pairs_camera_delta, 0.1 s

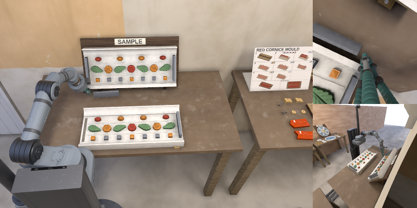R -448 -76 1698, 12 29 95, -30 92 -24, 4. Base. Camera 1314, 2 -64 -76

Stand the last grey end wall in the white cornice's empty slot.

position x=+1 y=+6 z=+10 rotation rx=+6.5 ry=+2.0 rz=-1.5 grip=+3 | base forward=+0 left=+0 turn_left=+0.0
